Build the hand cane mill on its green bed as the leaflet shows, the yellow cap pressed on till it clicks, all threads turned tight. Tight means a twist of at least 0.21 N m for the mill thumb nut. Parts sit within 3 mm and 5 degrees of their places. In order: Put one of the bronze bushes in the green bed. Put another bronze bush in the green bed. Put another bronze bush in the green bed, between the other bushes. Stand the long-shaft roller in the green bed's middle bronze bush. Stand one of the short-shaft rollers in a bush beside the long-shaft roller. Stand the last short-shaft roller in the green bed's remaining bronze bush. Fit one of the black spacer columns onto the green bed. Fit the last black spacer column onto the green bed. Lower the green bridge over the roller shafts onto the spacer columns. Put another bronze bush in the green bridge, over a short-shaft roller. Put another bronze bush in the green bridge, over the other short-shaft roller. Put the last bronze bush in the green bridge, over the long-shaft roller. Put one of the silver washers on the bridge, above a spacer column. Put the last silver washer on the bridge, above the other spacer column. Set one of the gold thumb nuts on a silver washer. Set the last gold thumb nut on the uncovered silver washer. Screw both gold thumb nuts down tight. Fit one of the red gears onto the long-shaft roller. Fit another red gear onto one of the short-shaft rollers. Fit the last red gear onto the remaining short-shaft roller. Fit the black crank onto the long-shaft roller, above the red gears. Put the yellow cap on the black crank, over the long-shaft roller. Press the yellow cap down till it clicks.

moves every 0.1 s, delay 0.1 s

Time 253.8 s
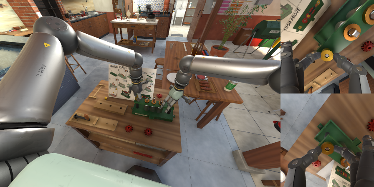C546 R559629350500600500418500442026t500478644i523586641m500522646r477580645e601534295 L494630365500600501550501413027t500523644i523414642m500478646r477421645e440520327

R500499498500450500500t500499500i500498502 L499500499500451500500t500500499
R500499498500446499500i500498501m500500499 L500499500500446500500t500501500m500499500
R500499499501446499500t500496500i500501499m500504500r500501499e491488501 L500499500499446500500t500504500m500496500
R500500499500447500500t500494500i500510493m500504500r500512493 L499499500500447500500
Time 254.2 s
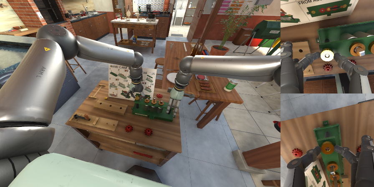C546 R559629350500600500486500401030t500476645i523585642m500524646r477580644e599527294 L495630365500600500597500477031t500525644i523414642m500476646r477421645e437526328

R500499499500446500500i500512492m500504500r500516490 L499499499500446500500m500498500
R500499498501446500500t500497500i500511492m500502500r500516489 L500499498500447500500t500502500i500495496r500492496
R500499498501447500500i500508493r500511491e495494500 L500499498500447500500i500491494m500499500r500485491
R500499498501447499500r500508494e497499501 L500499499499447500500t500502500i500487491r500484490
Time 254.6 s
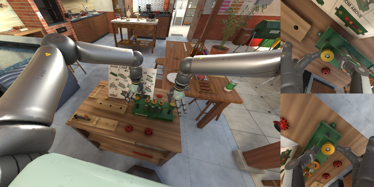C546 R559629350500600500562500422038t500471645i523598634m500528646r477597633e597523294 L495630365500600501584500554036t500528644i523410639m500474646r477415641e435532330

R499499499501447499500i500504496r500505496e497501502 L500499499499447500500i500490492r500485490e503502501
R499499499500447500500i500507494e499503502 L500499499500446500500r500489492
R500499499500447500500e498502502 L501499499500447500500i500496497e503500500
R501499499500446500500i500504496r500503498e499502501 L500500498500447500500i500494495m500499501
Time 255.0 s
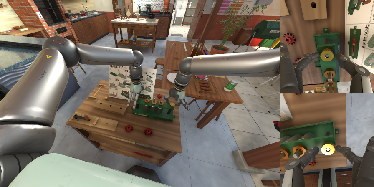C546 R559629350500600500598500479038t500471645i523600632m500528646r477600631e597523294 L495630365500600501529500596038t500529644i523404635m500473646r477399631e435533330

R500499499501446499500t500503500m500497500r500503497 L500499498500446500500t500497501m500502501r500498498e503499500
R499499498501448500500t500504500m500496500 L500499499499447500500t500496500m500504500e503499500
R500499498500459500500t500504500i500501499m500496500r500501499 L500498499500459500500t500496500i500498498m500505500
R500499499500481500500t500504500m500496500 L500499498500481500500t500495500m500505500
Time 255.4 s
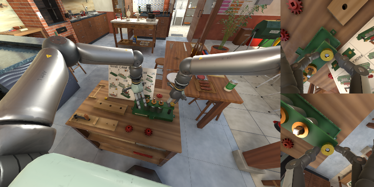C546 R559629350500600500580500560032t500474645i523602629m500524646r477602629e595520293 L495630365499600501448499586033t500526645i523398630m500476647r477400631e435533330

Rt500504500m500496500 L500499499t500495500m500505500
Rt500504500m500496500 Lt500498500m500501500
Rt500503499i500499501m500494498r500499501 Lt500493498i500499499m500513496r500499499
Rt500512496i500496504m500481493r500495504 Lt500485494i500502502m500526489r500502502
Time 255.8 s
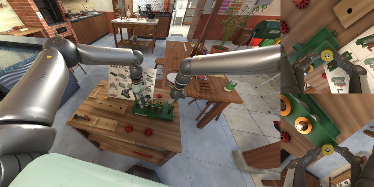C546 R559629350500600500578500563027t500477645i523602629m500522646r477603629e594519293 L495630365500600500445499583027t500523645i523400632m500478647r477400632e435533330

Rt500520492i500494505m500470486r500494505 Lt500478491i500505504m500535483r500505504
R501499499t500521491i500494505m500468485r500494505 L500500499t500480491i500507505m500533483r500507505
Rt500523491i500494505m500468485r500494505 Lt500479491i500507505m500534483r500507505
Ri500494505r500494505 Li500507505m500533484r500507505
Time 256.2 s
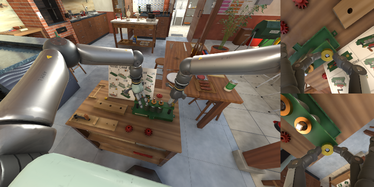C546 R559629350500600500578500563024t500478644i523596634m500520646r477596635e594520293 L495630365500600500445500583024t500521644i523407637m500480646r477407637e435533330

Ri500493505r500493505 Li500507504r500507504
Rr500493504 Li500507504r500506504
R501499499500503500500 L499500499500503500500
R501499499500522500500i500496503r500494503 L499500499500522500500t500480492i500506503r500505503
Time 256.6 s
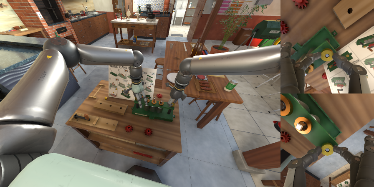C546 R559629350500600500578500562023t500478644i523589639m500520646r477588640e595520293 L495630365500600500445500584024t500521644i523414641m500480646r477414641e435533330

R501499499500542500500i500495503r500493504 L500500498501543500500r500502501
R501499499500551500500i500497502r500493504 L500500498501552500500e507488498
R500499499500554500500i500500499r500494503 L499500498501553500500i500504502r500501500
R500499498500554500500i500499500 L499500498501554500500
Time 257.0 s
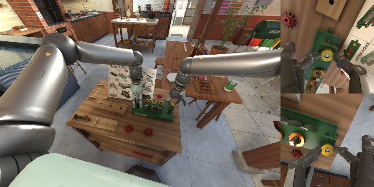C546 R559629350500600501600500496023t500478644i523586642m500520646r477580644e598525294 L495630365500600500513500599024t500521644i523420644m500480646r477417643e436529329

R500499498499554501500 L499500499501554500500r500502501
R500499499499554501500i500495502 L499500499500554501500m500532485r500503501
R500499499500553500500 L500500499501553501500
R500499499500553500500t500522491i500495502r500499500 L499500499501553500500e505496499
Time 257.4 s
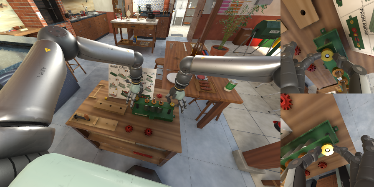C546 R559629350500600500566500425023t500479644i523581643m500520646r477579645e601531294 L495630365499600500581500559024t500521644i523422645m500480646r477420644e439524328

R499499499500554501500i500496502m500469485e500507502 L499500499500554499500r500502501e500503501
R499499499500554501500e499502501 L499500499500554500500
R499499499500553500500e498503502 L499500499501554500500e502502501
R499499499500553500500e497502502 L500500499501553500500
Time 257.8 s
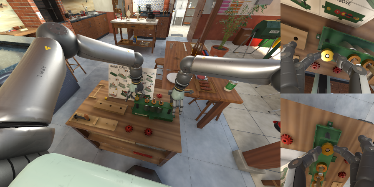C546 R560629350500600500501500400023t500479644i523578645m500520646r477577645e602533294 L495630365499600500600501491024t500522644i523422645m500480646r477422645e439523328

R499499500500553501500e497501502 L500500499500552499500e501503501
R499499500500553501500e497501502 L500500499500553499500
R499499500500549501500t500516494m500476490 L500500499500550500500t500485495m500524490
R499499500500531500500t500505498m500491497 L500500499501532500500t500495499m500509498
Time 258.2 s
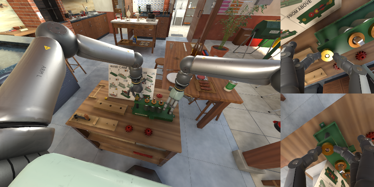C546 R560629350500600500423500436024t500479644i523578645m500520646r477578645e602534294 L495630366500600500557500418024t500522644i523422645m500480646r477422645e440522327

R499499501500508500500t500499500m500499500 L500500499500508500500t500501500m500500501
R498499501500480500500m500499500e493493502 L499500499500479500500m500499500
R499499500501457500500t500499500m500499500 L499500499500457500500t500501500
R499500499501447499500t500499500m500500499 L499500500500447499500t500501500m500500499
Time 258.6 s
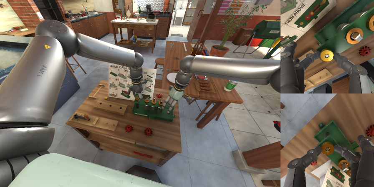C546 R559629350500600500439500421027t500477644i523578645m500523647r477578645e601531294 L495630365499600501573501432028t500524644i523422645m500478647r477422645e439523328

R500500498500446499500t500497500m500502499 L500499499500446499500t500503500m500498500
R500499499500446500500t500494500i500508496m500504499r500508496 L500499499500447500500t500505500i500492496m500495500r500492496
R500499499501446500500t500494500i500514492m500504500r500514493e492487500 L500499499499447500500t500505500i500486492m500495500r500486492
R500499499501447500500t500496500i500514492r500514492 L500499499499447500500t500503500i500485491r500486492
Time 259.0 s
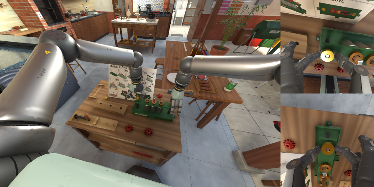C546 R559629350500600500517500401036t500473645i523584642m500526646r477584642e599526294 L495631365500600500600500507036t500528645i523415642m500474647r477415642e436529329

R499499498500447500500i500513491m500501501r500513491 L499498499500447500500i500487491r500487491
R499499498500447499500i500511492r500512491e494496501 L500499498500446500500i500488491r500489492e500510503
R500499499501448499500i500509494 L500500499500447500500r500491493e503503501
R500499499501447500500e499502501 L501499499499447500500e504501501
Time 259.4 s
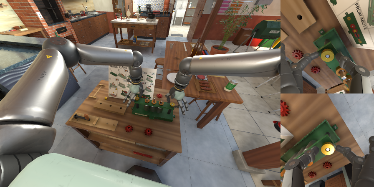C546 R559629350500600500576500435039t500471645i523597633m500528647r477598633e597523294 L495631365500600501571500570039t500529645i523401632m500472647r477402633e435533330

R500499498500447500500i500503497r500503498e501505502 L501498498499447500500i500498498r500497497e504499500
R501500498500446500500i500502498e499503502 L500499498500446500500
R500499499501446500500t500501500m500498500r500501499 L500499499500447500500t500499500i500499499m500502500e503502501
R499499499501447500500t500504500m500495500 L499500499499448500500t500495500m500505500e504502501
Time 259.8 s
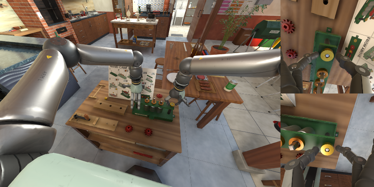C546 R559630350500600500598500520038t500471645i523602629m500527647r477602629e596522294 L495631365500600500489499599039t500529645i523398630m500472647r477398629e434533330

R500499498501450499500m500495500 L500499499500450500500e504502501
R500499499500470499500t500504500m500495500 L500499499500469500500m500505500
R500499499500489500500t500504500m500495500 Lt500496500m500505500
Rt500504500 Lt500499500m500501500
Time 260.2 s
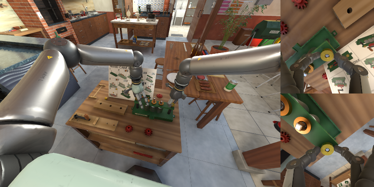C546 R559630350500600500577500563029t500475645i523603629m500522647r477602629e593519293 L495631365500600500445499583029t500524645i523398629m500478647r477398629e435534330

Rt500502500m500499499 L500500499500500500500t500495499i500502502m500509497r500501501
R500499499500504500500t500507498i500498502m500487495r500498502 L500499498500504500500t500487495i500505505m500522491r500503503
R500499499500523500500t500515494i500495505m500474489r500494505 L499499498500522500500t500479491i500506505m500532484r500505504
R500499499500543500500t500522491i500494505m500466483 L499499499501542500500t500479491i500506505m500532484r500506505e506489498
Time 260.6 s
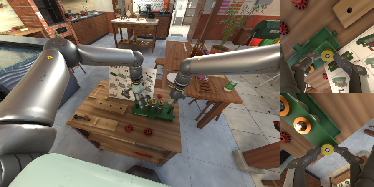C546 R559630350500600500586500552024t500477644i523601630m500520646r477601631e594520293 L495631365500600500457500590024t500522644i523401633m500480646r477400631e435533330

R500499499500552501500i500494505r500494505 L500499499501552500500t500478491i500506505m500532484r500506505
R500499499500554501500t500522491i500494505r500494505 L500499499501554500500i500506505m500532485r500506505
R500499499500553500500i500494505r500493505 L499499499500553500500i500507505r500507505
R499499499499553500500i500493505r500493505 L499499499500554500500r500507504
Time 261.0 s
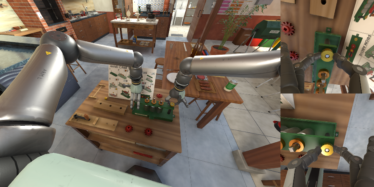C546 R559630350500600501597500475023t500478644i523594636m500519646r477593637e598526294 L495631365500600500534500594023t500521644i523408638m500480646r477407637e437528329

R499499500499553501500r500493504 L499499499501553500500r500507504e509487497
R500499500500554501500m500468484r500493504 L499499499501554500500i500503502r500507504e505493498
R500499500500553500500i500497502 L499499499501553500500r500507504
R499499500500553500500t500521492i500497502m500468485r500494503 L499499499500553500500r500507504e502500500
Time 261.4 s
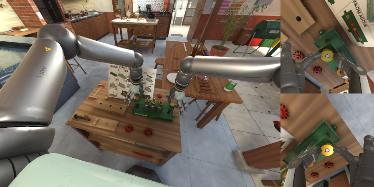C546 R559630350500600500550500413023t500478644i523588640m500519646r477585642e601532295 L494631365499600501591500541023t500522644i523412641m500480646r477416642e439524328

R499499500500554500500e500505502 L499499499500554500500r500506503e501502501
R500499500500553500500t500520492i500499500m500468485r500496502e498500501 L500499499500553499500e500504501
R500499500500553500500t500519492m500469485r500496502e499502501 L500499499501553499500
R500499500500554500500t500518493i500499500m500469486e499501501 L500499499501554500500e502501500
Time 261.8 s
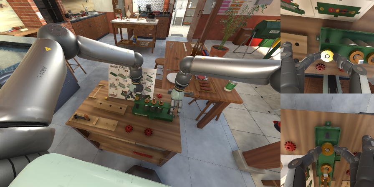C546 R559630350500600500481500402023t500479644i523586642m500520646r477581644e601533295 L495631365500600500596500472023t500522644i523413641m500480646r477421645e439524328

R500499500500553501500i500496502m500470486e499501501 L500499499501553500500
R500499500501550500500t500513495i500497502m500477491e498499501 L500499499500550500500t500484494m500525490
R500499501501532500500t500505499i500500501m500492498r500501500 L500499499500532500500t500494498m500509497
R500499501500508500500t500499500i500502499m500500501 L500499499500508500500t500501500m500501500
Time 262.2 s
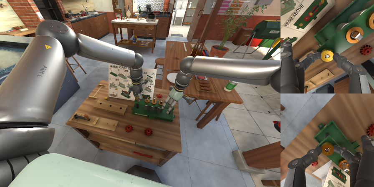C546 R559630350500600500418500442024t500478644i523584643m500521647r477579645e602533295 L495631365499600501550501413024t500522644i523413641m500480646r477422645e440521327

R500499501500480500500m500500499 L500499499500480500500m500500499
R499499500501457500500t500499500i500501499m500500499e493490501 L499499499500457500500t500501500m500500499
R499499499501446499500t500499500 L498500499499446499500t500501500
R500499498501446499500t500497500m500501500 L499499499500447499500t500503500m500498500
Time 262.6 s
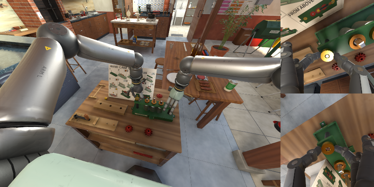C546 R559630350500600500458500409029t500477644i523585642m500524647r477580645e600529294 L495631365500600500586500450029t500524644i523413641m500478646r477422645e438525328

R500499498501447500500t500493500i500506496m500504500r500507496 L499499499500447500500t500504499m500497500
R500499499500447500500i500511493r500515491e490488501 L500499499499446500500m500496500
R500500499500447499500t500496501i500511492r500516490 L500500499499447500500t500502500i500497498r500496498
R500499499501447499500i500510493m500501500r500514490e494494501 L500499499500447500500t500501501i500492494m500498501r500487493
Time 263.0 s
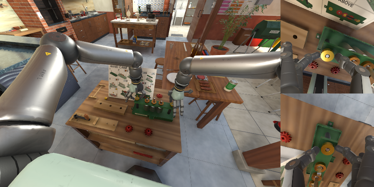C546 R559630350500600500526500403038t500472644i523593637m500527647r477589640e598525294 L494631365500600500598500517035t500527644i523413641m500475646r477422645e435530329

R500499498501447500500i500504497e498499501 L500499498500447500500t500501501i500489492r500486492
R500499499500447500500i500508493r500506495e499502501 L500499498499448500500i500489491m500499501r500487491e503503501
R500499499500447500500i500504497r500504496e499504502 L501499499499447500500i500492493r500488491
R499499499500446500500i500503497e498502501 L501499499500446500500i500495495r500491493e505499501
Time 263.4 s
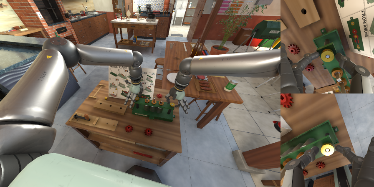C546 R560630350500600500588500452039t500471645i523601631m500528647r477601631e597523294 L495631365500600500556500583038t500529644i523402633m500473647r477407636e434533330

R500499499501448500500r500501499e499502501 L500499499500448500500
R500499498501447500500t500503500m500498500 L500499499499447500500t500499501i500498498m500502500r500496497e503503501
R500499498501447499500t500506500m500495500 L500499499499447500500t500496501m500505500e504498500
R500499499501450499500m500495500r500503497 L500499498500450500500m500505500e504498500
